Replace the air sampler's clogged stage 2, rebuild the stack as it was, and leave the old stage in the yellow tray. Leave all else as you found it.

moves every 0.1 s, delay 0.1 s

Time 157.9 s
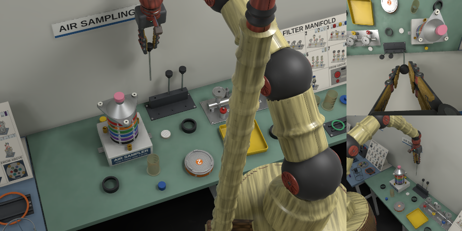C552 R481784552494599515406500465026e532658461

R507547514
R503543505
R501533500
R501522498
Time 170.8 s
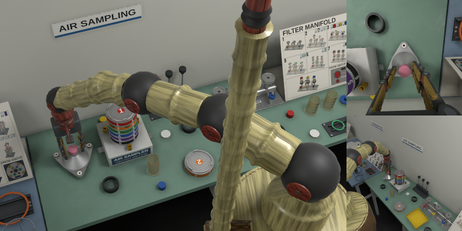C552 R411856492500600500406500465050e484724445

hold
hold
hold
R502487499
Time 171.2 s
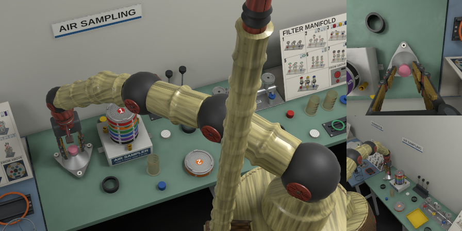C552 R411856492500600500406500465050e484725445

R502475499500500500540
R503458500500500500540
R506449499500500500540
R510443502500500500540
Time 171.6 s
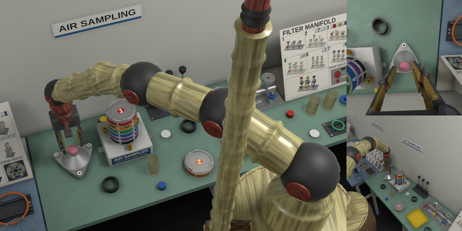C552 R411844492500600500406500465050e485716445

R516444505500500500540
R523447509500500499540
R528450512499500499540
R534455515499500499540
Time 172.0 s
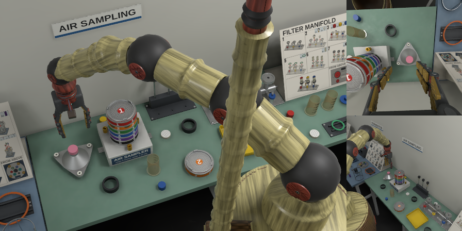C552 R418822495500600501406500465080e489694445

R539460516500500499540
R542462517
R543464518
R545471519
